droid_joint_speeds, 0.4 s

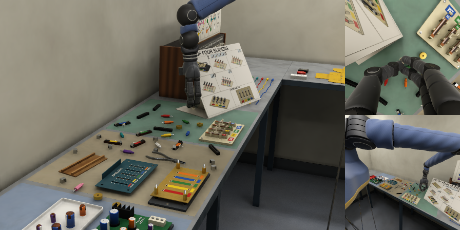R joints 67 85 -96 99 -65 -3 10, 494 -713 929, -6 5 -100, -4 100 5, 0, tips 0 -7 175, 15 7 178, -15 5 177. Torso joints 925. Base. Camera 902 998 1465, -18 -93 -32, -98 18 2

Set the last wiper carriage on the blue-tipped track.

[-0.09, 0.18, 0.06, 0.32, 0.11, -0.08, 1.27, 1.00, 0.000, 0.000, 0.000, 0.000, 0.000, 0.000, 0.000, 0.000, 0.000, 0.000, 0.000, 0.000, 0.000]
